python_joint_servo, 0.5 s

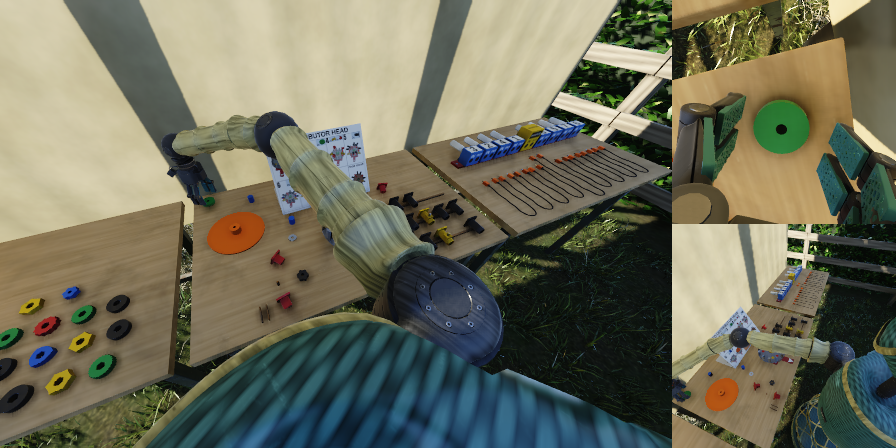R joints 95 24 59 47 114 73 -12, 1006 -296 852, -1 0 -100, 50 -87 0, 76. Torso joints 646. Base. Head -52 48. Camera 99 -63 1492, 41 -53 -74, -79 -62 0
arm.servo_j([1.656, 0.422, 1.026, 0.822, 1.992, 1.268, -0.212])
arm.gripper.move(0.076)
torso.move(0.646)
base.move(0.000, 0.000, 0.000)
head.move(-0.907, 0.838)

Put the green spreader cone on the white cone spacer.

arm.servo_j([1.628, 0.417, 1.025, 0.813, 1.987, 1.244, -0.214])
head.move(-0.905, 0.838)
